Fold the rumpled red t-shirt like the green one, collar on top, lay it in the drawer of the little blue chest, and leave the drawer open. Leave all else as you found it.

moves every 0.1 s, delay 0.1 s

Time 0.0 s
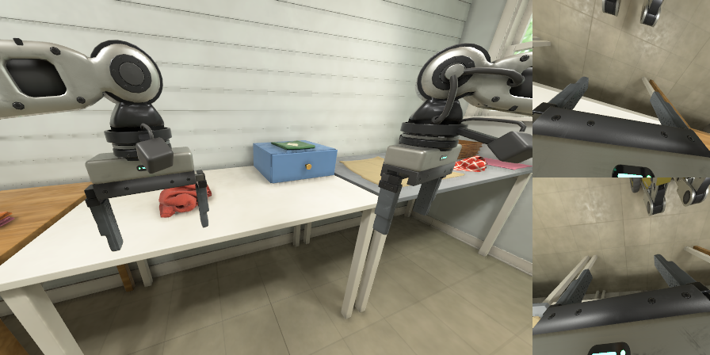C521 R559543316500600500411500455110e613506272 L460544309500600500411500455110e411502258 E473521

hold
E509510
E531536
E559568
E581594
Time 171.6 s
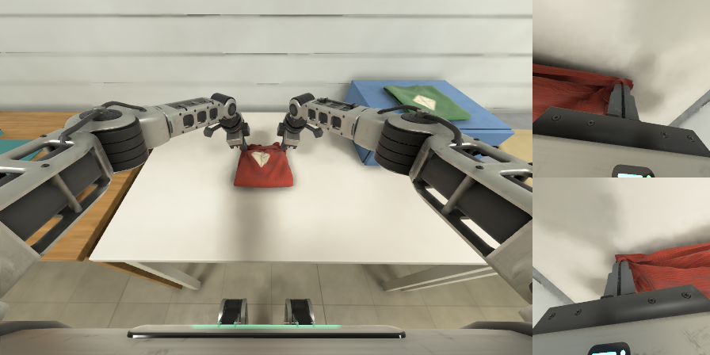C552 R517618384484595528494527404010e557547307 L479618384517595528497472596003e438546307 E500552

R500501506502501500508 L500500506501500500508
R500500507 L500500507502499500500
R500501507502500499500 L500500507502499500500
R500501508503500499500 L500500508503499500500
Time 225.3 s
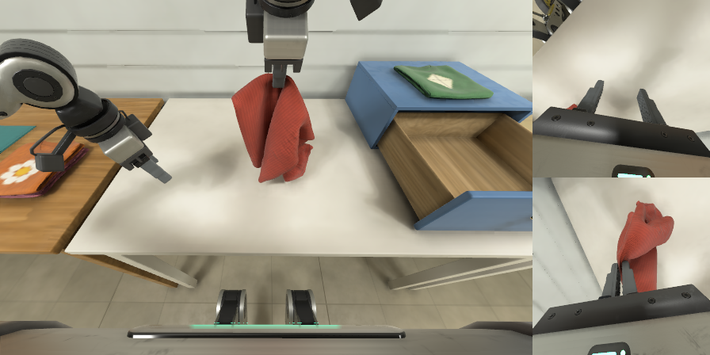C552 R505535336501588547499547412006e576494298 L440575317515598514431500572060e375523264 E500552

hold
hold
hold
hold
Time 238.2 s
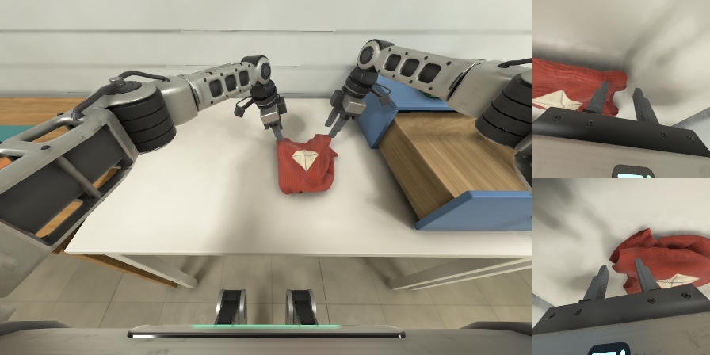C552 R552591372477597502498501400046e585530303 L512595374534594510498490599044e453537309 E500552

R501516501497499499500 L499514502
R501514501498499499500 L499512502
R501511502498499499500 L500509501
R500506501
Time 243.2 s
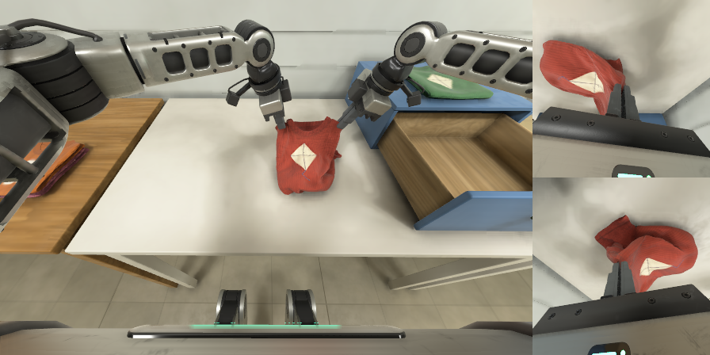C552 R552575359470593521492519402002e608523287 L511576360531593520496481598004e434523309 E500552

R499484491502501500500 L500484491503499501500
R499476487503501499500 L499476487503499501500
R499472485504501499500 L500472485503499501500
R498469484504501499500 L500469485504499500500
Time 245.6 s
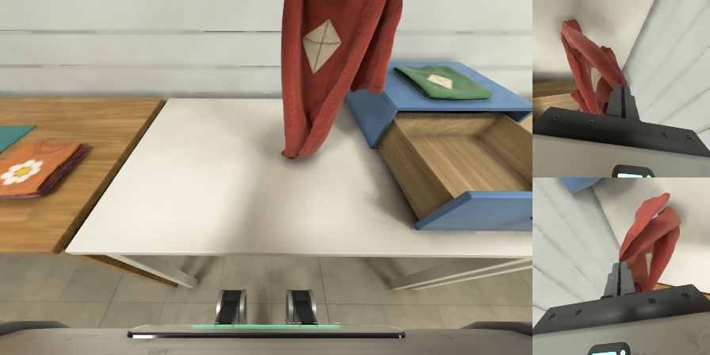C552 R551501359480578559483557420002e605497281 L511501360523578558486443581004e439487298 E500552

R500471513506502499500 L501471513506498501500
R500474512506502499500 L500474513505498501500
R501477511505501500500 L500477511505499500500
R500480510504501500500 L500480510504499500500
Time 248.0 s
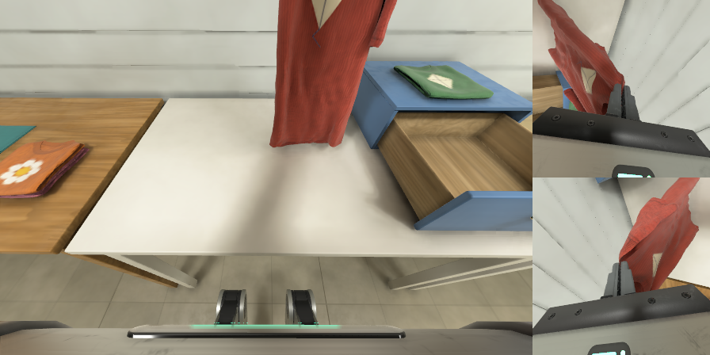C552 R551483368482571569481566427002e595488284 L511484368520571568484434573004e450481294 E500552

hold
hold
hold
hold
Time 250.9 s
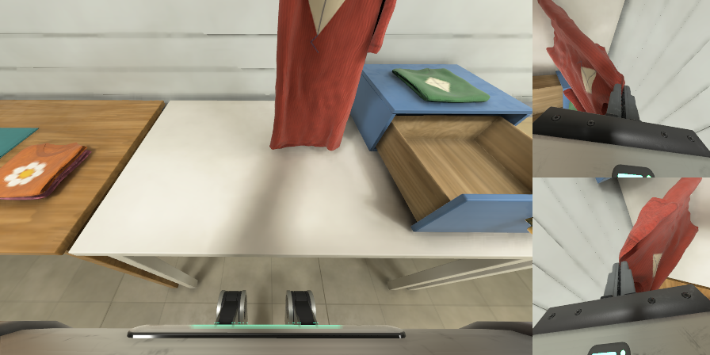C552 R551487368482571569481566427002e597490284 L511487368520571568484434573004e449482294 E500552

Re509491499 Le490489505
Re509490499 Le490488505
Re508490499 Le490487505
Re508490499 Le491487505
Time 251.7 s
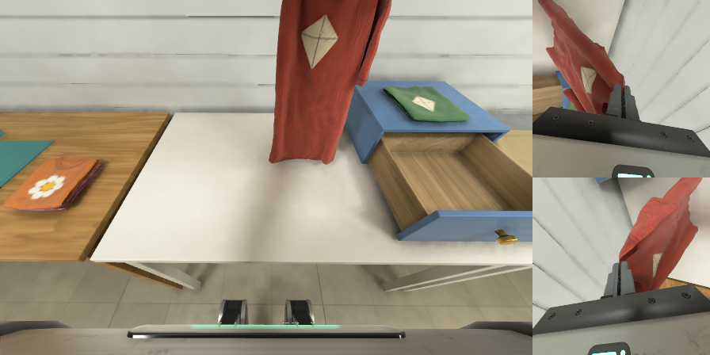C552 R551503368482571569481566427002e604499283 L512504368520571568484434573004e441489298 E500552

R500500500e506489499 Le494487504
Re505490499 Le495489503
Re504492499 Le496491502
R500499500e502494499 L500499500e498494502
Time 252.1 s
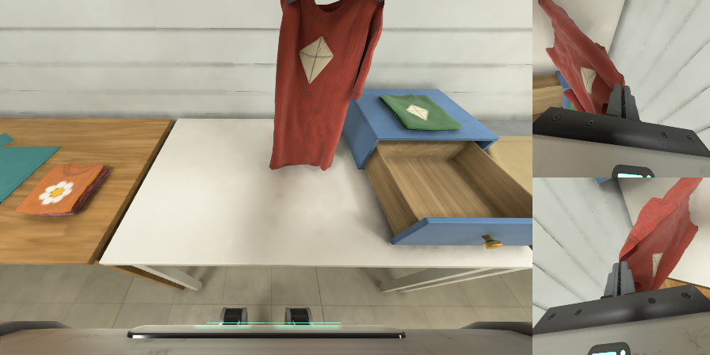C552 R551511368482571569481566427002e606502282 L511511368520571568484434573004e438491300 E500552

Re501496500 Le499496501
hold
hold
hold
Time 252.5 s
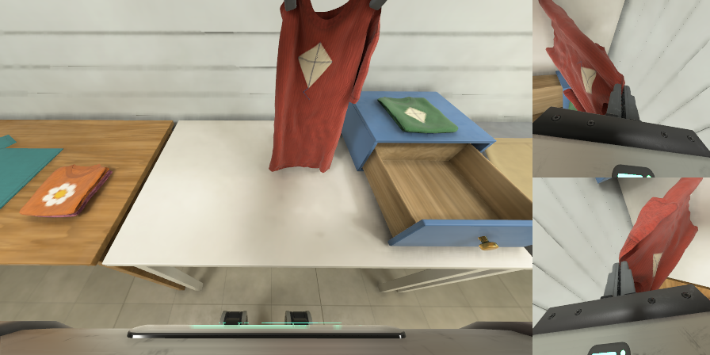C552 R551513368482571569481566427002e607502282 L511514368520571568484434573004e437491300 E500552

hold
hold
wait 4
R498500507502500500500 L498500507502500500500
R497500516504501500500 L497500516503499500500
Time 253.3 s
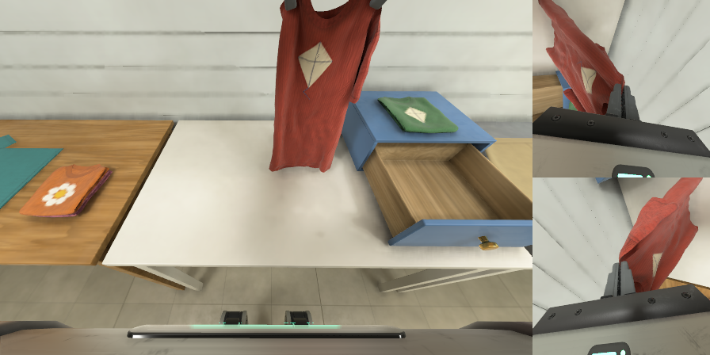C552 R551513368482571569481566427002e607502282 L511513368520571568484434573004e437491300 E500552

R496501523505501499500 L495500523505498500500
R494501527506501499500 L495500527506498500500
R494500530507502500500 L494500530507498500500
R493500533508502500500 L493500533508498500500
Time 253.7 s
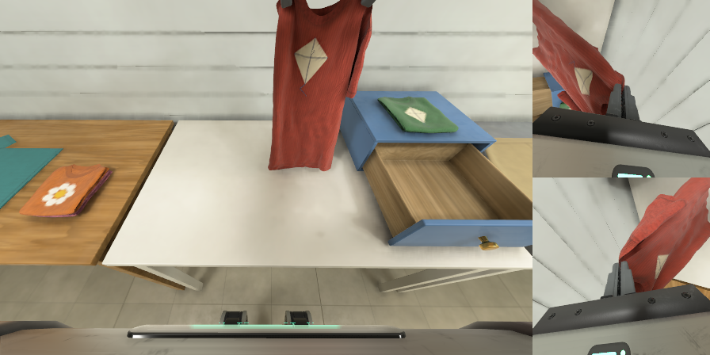C552 R549513377484566573480571432002e603503286 L510513377519566573482430569004e439494302 E500552

R493500535509502500500e484500514 L493500535509498500500e508506504
R493500535509502500500 L493500535509498500500e510506504
R493499534509502500500 L493499534509498500500
R493500533509502500500 L493500533508498499500
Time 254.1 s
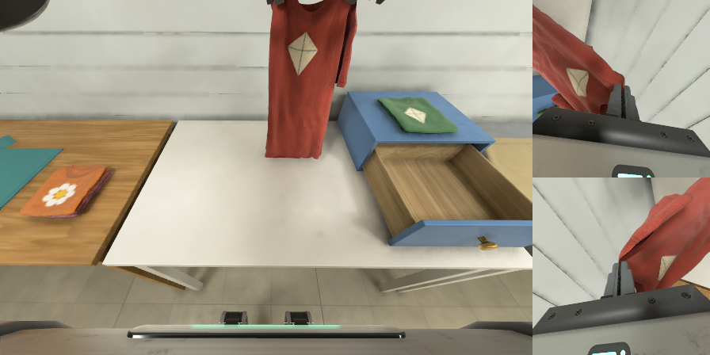C552 R546514392486557581478578441002e596504292 L507514392516557580480422559004e443497304 E500552

R494501531508502500500 L493501531508498499500
R495501528508502500500 L494501528508498500500
R496501523507502500500 L496501523507498500500
R497502517506502500500 L497502517506498500500
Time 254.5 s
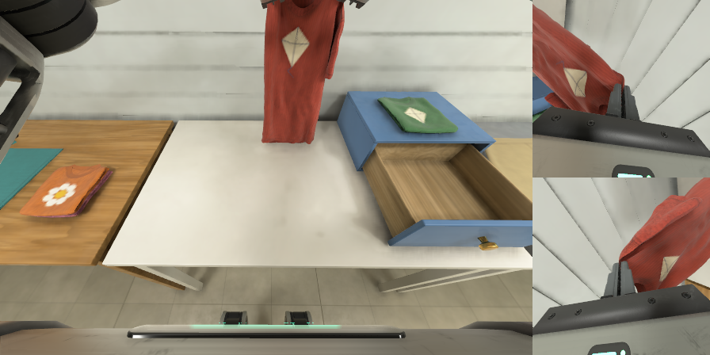C552 R544514405489547588477584452002e588506298 L504514406514547587478416549004e449502305 E500552

R498505506503501500500 L498505507503499500500
R499509496500500500500 L499509496499500500500
R500512489498499500500 L500512489498501500500
R500515487e512501495 L499514487498501500500
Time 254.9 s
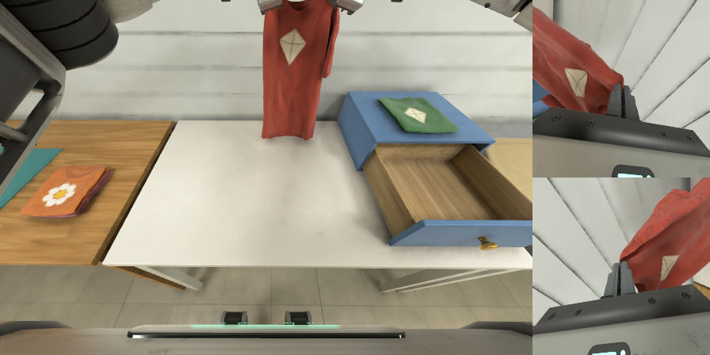C552 R543517409490543590476587456002e586509300 L503517409513544589478414546004e450505306 E500552

R500516486498500500500 L499516486498501500500
R500516485497500500500 L500516485497501500500e485497499
R500517482495499500500 L500516482496501500500
R501517480494498500500 L500516480495501500500
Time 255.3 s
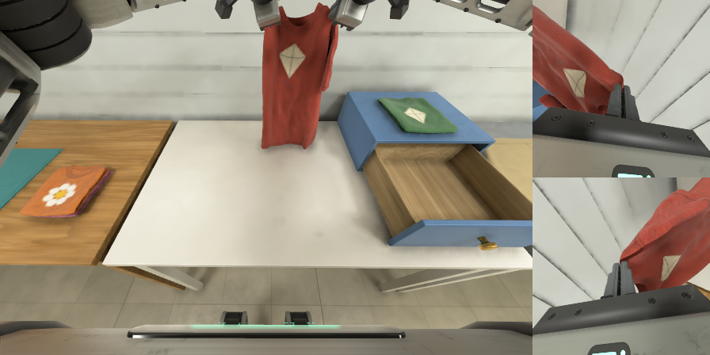C552 R543524403489546588477585453002e592510297 L503524403515547587479416549004e443505306 E500552

R501516478494498500500 L501517478494501500500
R501517477494498500500 L502517477493502500500
R501518476493498500500 L501518476493502500500
R501519476492498500500 L501519476492502500500
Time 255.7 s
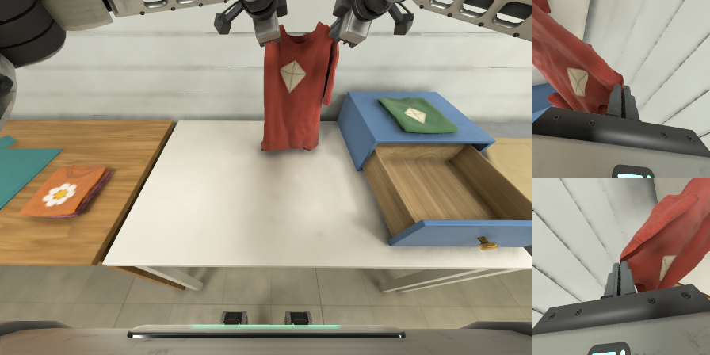C552 R543531393487554583478581445002e598511294 L503531394516554583480420556004e436505306 E500552

R501520476491498500500 L501521476491502500500e491499498
R501522476490498500500 L501522476490502501500
R501524474489497500500e509501493 L502524474489503501500
R501526473488497500500e509499492 L502525473488503500500
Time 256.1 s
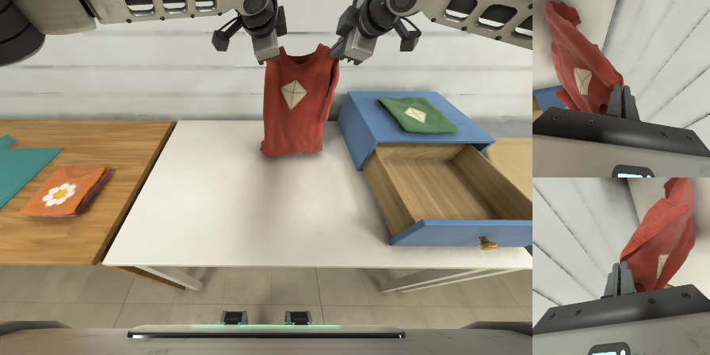C552 R543540383485564576480573434002e602513290 L504540383518564574482428567004e432504305 E500552

R501527472487497500500e509504493 L501526472488503500500
R501527472487496500500e508506494 L501527472487504501500
R502527472487496500500 L502527472487504501500
R502527472487497500500 L502527472487503501500
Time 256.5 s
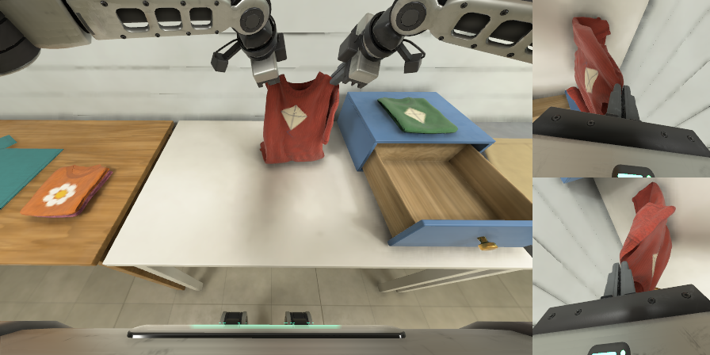C552 R544552371481576562483560421002e607515287 L504551371521577561486441579004e428507305 E500552

R502526472487497499500 L502526472487503501500
R502526473487497499500 L502525473487503500500
R502524475488497500500 L501524475488503500500
R501522476489497500500 L501523476489503500500
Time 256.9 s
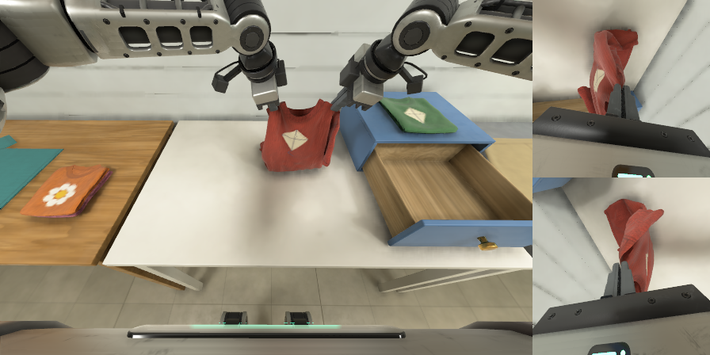C552 R545563358479587545488544411002e609517285 L505563359523587544490457590004e426512306 E500552

R501520478490497500500 L501520478490503501500
R501518481491498500500 L501518480491502501500
R501516484492498500500 L502515483492502500500
R501513486493498500500 L501513487493502500500
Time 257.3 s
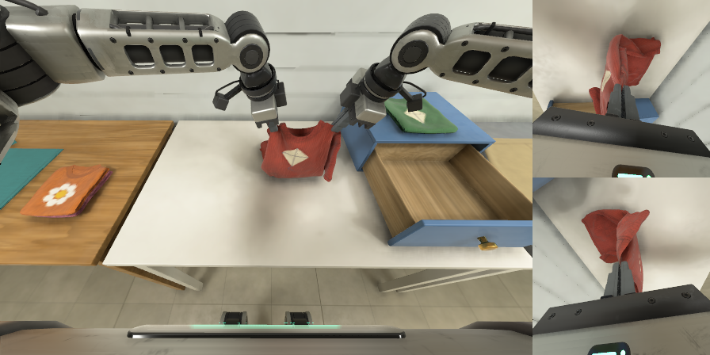C552 R545572349477592531491530405002e611520283 L505572349524593530494471596004e425516307 E500552

R501507492 L500507493
L500502498
hold
hold
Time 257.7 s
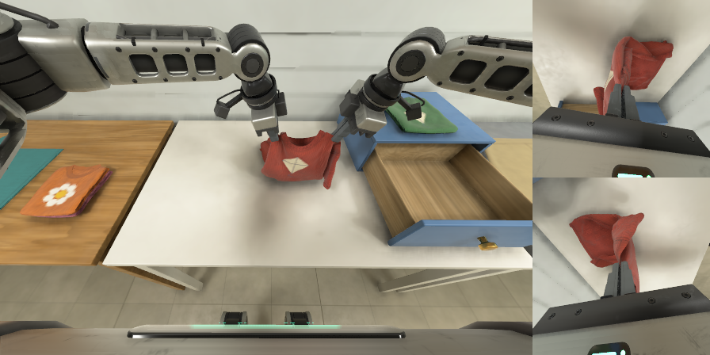C552 R545576345477594525493524403002e612522283 L506575346524594523496477597004e425518307 E500552

hold
hold
hold
hold
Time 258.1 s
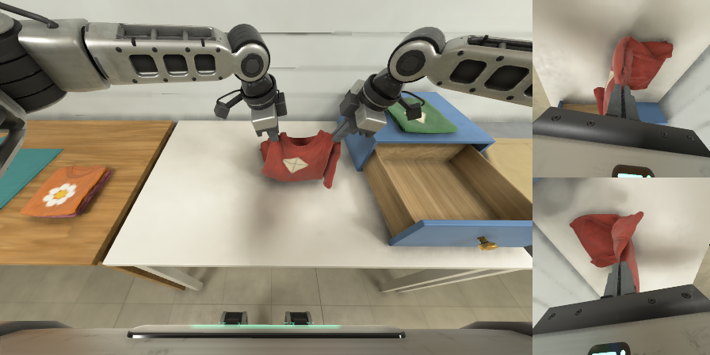C552 R546575345477594525493524403002e612522283 L506575346524594524496477597004e425518307 E500552

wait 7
R498505493e501497499 L498505494500501500500e498499499
R495511486500501499500 L495511488e493500498
R494515481500502499500 L493515484500502501500
R493518478499503499500 L492518482499503501500
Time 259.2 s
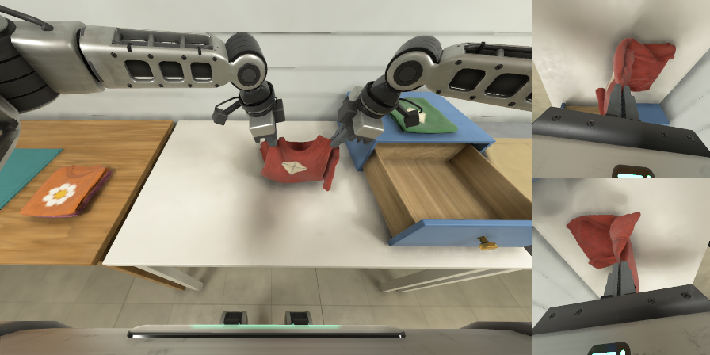C552 R544578341478594525492524403002e612521282 L504578343524594524497476597004e424518307 E500552

R492519477499503499500 L492520480499503501500
R491520477500503499500 L492520480500502501500
R490520477 L491520481500503501500
R489521478500502500500 L489520482500503501500
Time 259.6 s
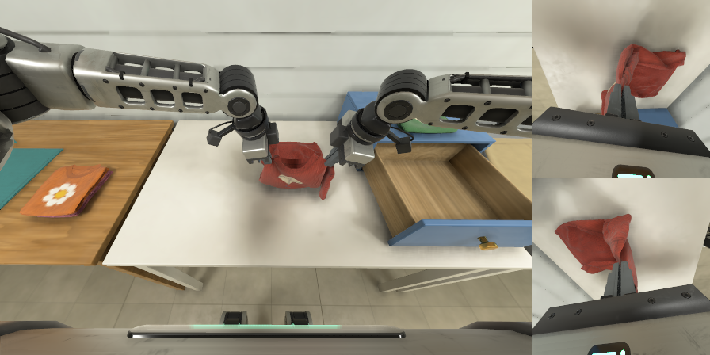C552 R540587331480595526488524404002e613524281 L501587334523595523502476597004e420521306 E500552

R488522478500503499500 L488522482500503501500
R487522478500503499500 L488522482500503501500
R487522478500503499500 L488522482500503501500e489506496
R488522478500503499500 L488522483500503501500
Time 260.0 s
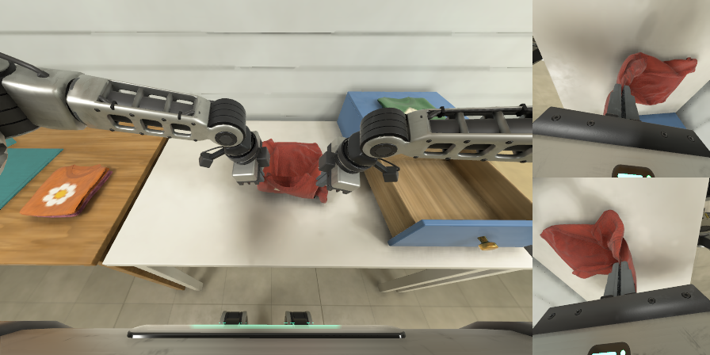C552 R535596322483595527484525404002e612528283 L496596326523595522506476597004e415525304 E500552

R487522479500503499500 L487522482500503501500
R487522479500503499500 L487522482501502501500
R487522479500503499500 L488521483501502501500
R488521480500503499500e487514511 L489521484500503501500
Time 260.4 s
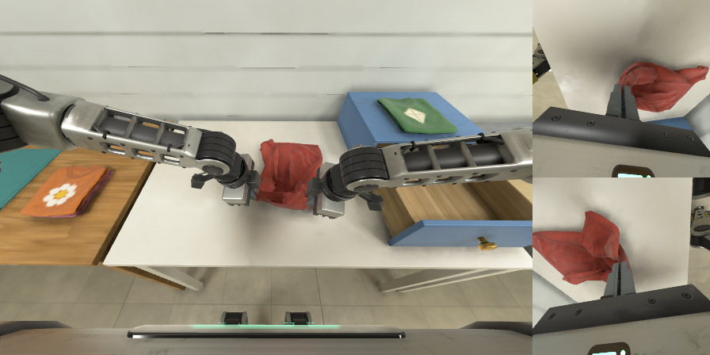C552 R529606312485595528480525405002e607534287 L490606319523595522510475596004e410529302 E500552

R489520482 L489520485500503501500
R489518483500502499500 L490519486500502501500
R489518483 L490519485500502501500
R490519483500502499500 L490519485500502501500
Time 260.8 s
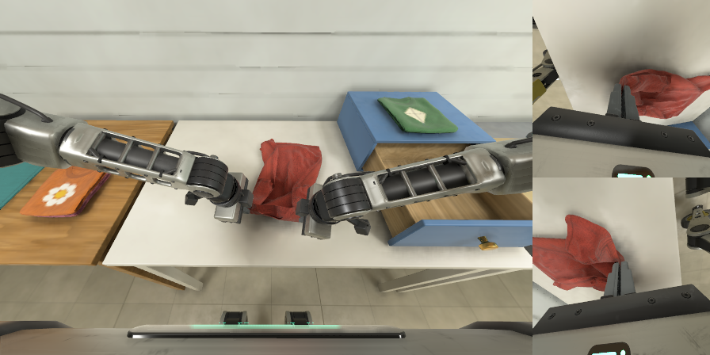C552 R524614305488595529478526406002e601541292 L486615312522595522514475596004e407534300 E500552

R490520483499502499500 L490519485500502501500
R490519483499502500500 L490518486500502501500
R490518484500502500500 L490518487e494508495
R490517485500501499500 L491517487500502501500e497508496
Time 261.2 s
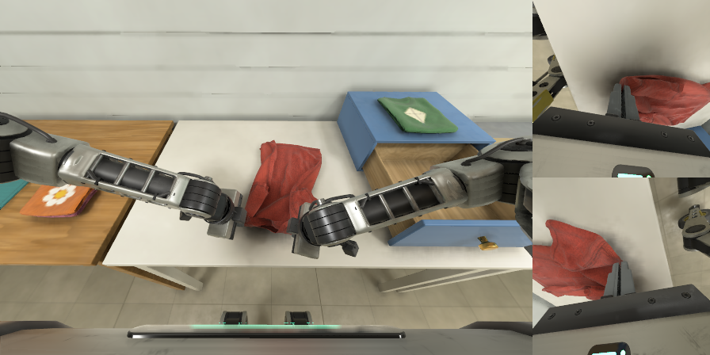C552 R520623297489595529475525407002e595549294 L481623306522595521517475595004e404540297 E500552

R491516486500501499500 L492516488e495509495
R492514488 L492515489500501501500e496509495
R494512490500502499500 L493512491500501501500
R495509492 L495509493
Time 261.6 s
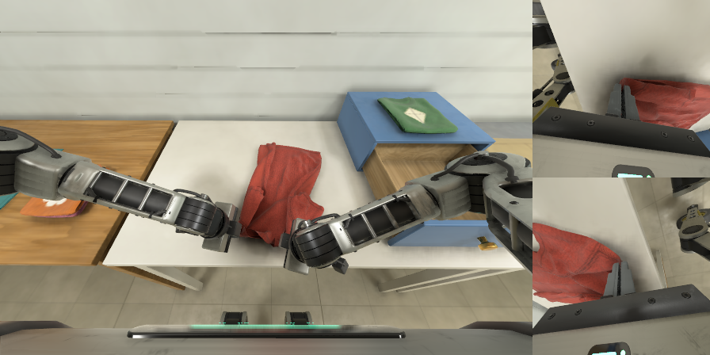C552 R516630292491595529474526407002e589557294 L478630301521595521519475595004e402544295 E500552

R497505495 L497505496
L499502498500501500500
hold
hold
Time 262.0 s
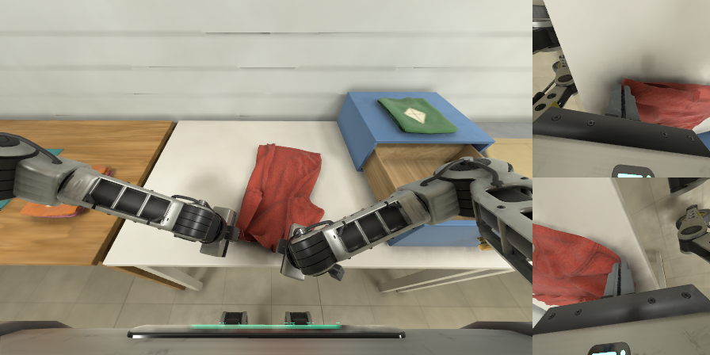C552 R515632290492595529473526407002e586560294 L476632300521595521520475595004e401545294 E500552

L500500500
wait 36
R500501497499500500500 L500501496499500500500
R499501493498499500500 L499502492
R498502490498499501500 L498502489498499501500
R498502489498499501500 L497502488
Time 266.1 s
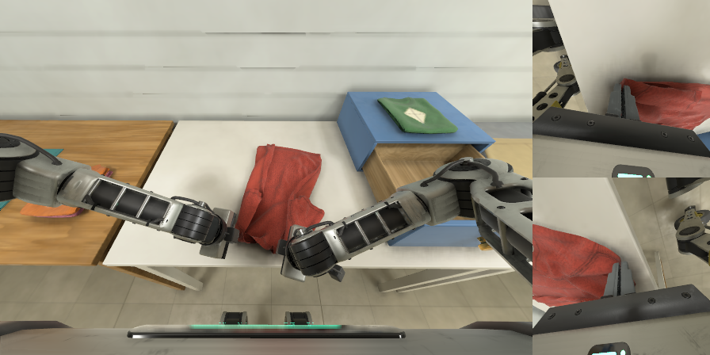C552 R515632289492596528474525407002e586560294 L476632298521596520520475595004e401546294 E500552

R498502490 L498502489498499501500
R498501492499499500510 L498503490498500500510
R499501495499499500509 L499502494499500500508
R500500497 L499502497
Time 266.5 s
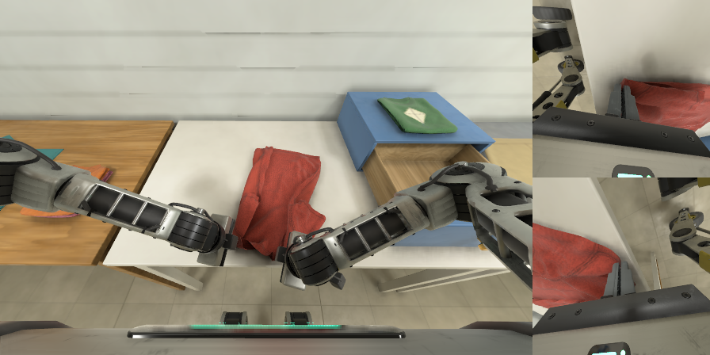C552 R514633285491596526475523406002e585562293 L476632294520596519519477596006e401547293 E500552

hold
L500500500
hold
R500500500500500500511 L500500500500500500511
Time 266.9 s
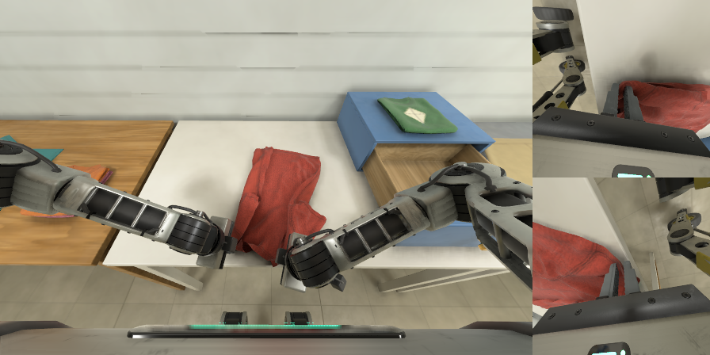C552 R514633284490596525475522406011e585562293 L475633293520596518519478596012e401548292 E500552

hold
hold
L500499500
R500500500500500500512 L500499500500500500512
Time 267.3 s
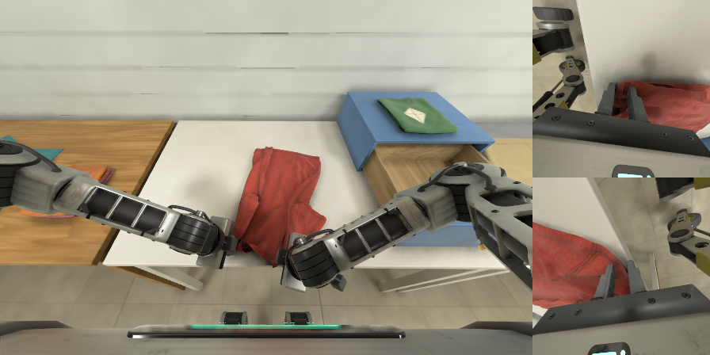C552 R514633284490596525475522406022e585562293 L475633293520596518519478596023e401548293 E500552

hold
R500498500e499497503 L500498500
R501491501e500493504 L499491501
R502483503500500500504e503490504 L499483504500500500504
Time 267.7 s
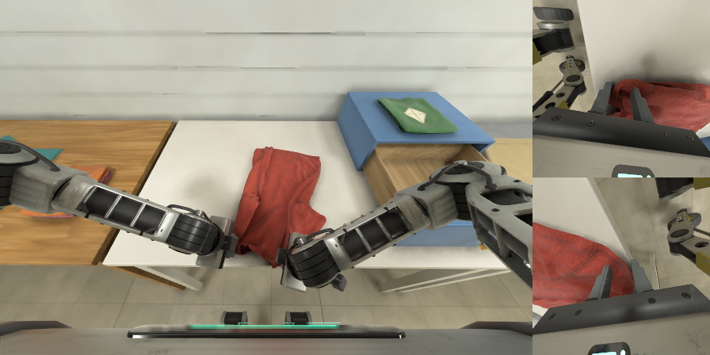C552 R514632284490596525475522406034e585561294 L475632293520596518519478596035e400547293 E500552

R503476505e506486505 L498476506
R504472506e507483505 L498472507
R505471507e508481504 L497471508
R506473508500501500500 L498473509
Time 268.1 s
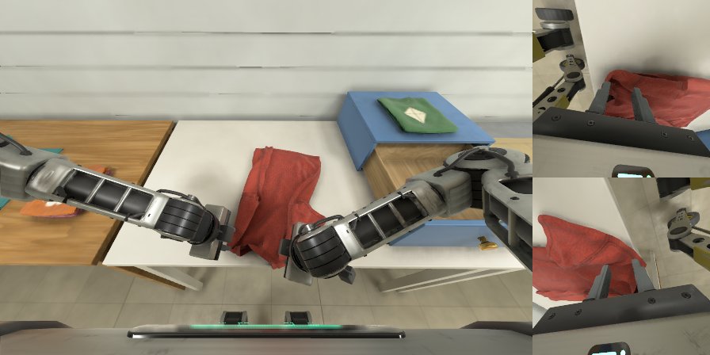C552 R516621286490596525475522406038e587556296 L474621295520596519519478596039e398540293 E500552

R507479510500503501500 L498479512499497499500
R509484513501505502500 L498484515500494498500
R510486517501507502500 L498486518500492498500
R511486518501509502503 L497487519500491497503
